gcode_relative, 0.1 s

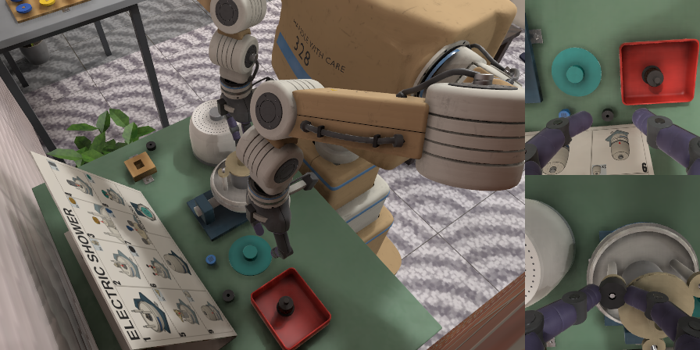R 275 -43 156, 0 0 -100, 7 100 0, 16, tips 0 -17 145, 0 16 146. L 371 202 186, 0 0 -100, 1 100 0, 33, tips 0 25 146, 0 -25 146. Base. Camera 565 477 831, -33 -49 -80, -83 56 0

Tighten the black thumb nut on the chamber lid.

T1 G91 G1 X-0.7 Y-0.3 Z0.7 A0.0 B0.0 C0.0 S1.6
T1 M100 (thumb) 0.0 -2.6 2.0
T1 M100 (index) 0.0 3.7 3.5
T2 G91 G1 X0.0 Y0.0 Z0.0 A0.0 B0.0 C0.0 S33.1
